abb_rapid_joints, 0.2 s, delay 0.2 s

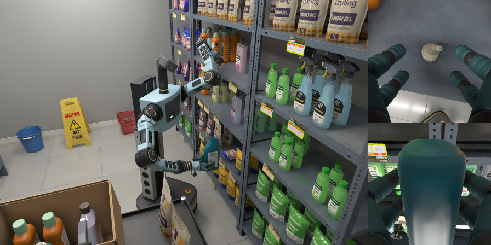R joints 50 57 -113 112 -89 -51 51, 428 -90 779, 76 64 0, -64 76 0, 50, tips 19 -32 131, 19 34 131, -19 33 131, -19 -33 131. L joints 115 -10 36 114 -99 -106 31, 241 517 1263, 40 58 -71, 82 -57 0, 55, tips 18 36 131, 19 -35 131, -19 -35 131, -19 35 131. Torso joints 612. Camera 918 -1348 1772, -42 78 -46, 89 46 -4
T_ROB_R: MoveAbsJ [49.9,57.1,-112.7,112.1,-89.2,-51.4,50.9], vmax, fine, tool0;
T_ROB_R: g_MoveTo 49.8;
T_ROB_R: Set_thumb [18.8,-32.3,130.7];
T_ROB_R: Set_index [18.6,33.8,131.3];
T_ROB_R: Set_middle [-18.6,33.3,131.2];
T_ROB_R: Set_ring [-18.6,-32.6,131.2];
T_ROB_L: MoveAbsJ [114.7,-9.6,35.8,113.9,-99.1,-106.2,30.9], vmax, fine, tool0;
T_ROB_L: g_MoveTo 54.8;
T_ROB_L: Set_thumb [18.5,35.7,130.9];
T_ROB_L: Set_index [18.6,-35.3,131.0];
T_ROB_L: Set_middle [-18.6,-35.1,131.2];
T_ROB_L: Set_ring [-18.6,35.4,131.0];
Set_torso [611.6];

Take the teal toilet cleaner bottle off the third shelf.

T_ROB_R: MoveAbsJ [49.9,57.3,-112.7,112.4,-89.2,-51.3,50.7], vmax, fine, tool0;
T_ROB_R: g_MoveTo 35.2;
T_ROB_R: Set_thumb [18.6,-6.6,122.9];
T_ROB_R: Set_index [18.6,-6.3,115.6];
T_ROB_R: Set_middle [-18.6,-6.7,115.5];
T_ROB_R: Set_ring [-18.6,5.6,116.5];
T_ROB_L: MoveAbsJ [112.3,-7.7,40.4,113.6,-94.0,-103.0,32.4], vmax, fine, tool0;
T_ROB_L: g_MoveTo 41.7;
T_ROB_L: Set_thumb [18.5,32.4,131.4];
T_ROB_L: Set_index [18.6,-32.2,130.6];
T_ROB_L: Set_middle [-18.6,-31.9,130.8];
T_ROB_L: Set_ring [-18.6,32.2,130.6];
